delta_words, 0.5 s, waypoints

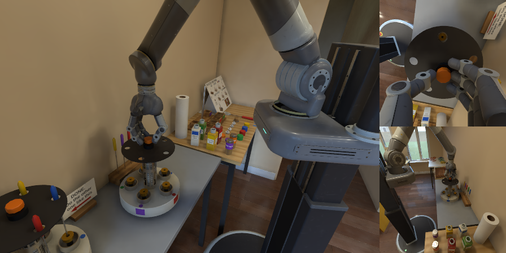R -137 384 684, 0 100 -1, -97 0 23, 29, tips 0 -26 176, 30 19 177, 0 27 178, -30 21 177. Base. Camera 677, 2 44 90, 100 -5 0

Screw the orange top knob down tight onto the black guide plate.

R down 1 away 2 cw 66 close 15t500511497i500499500m500488497r500499500 B500500500
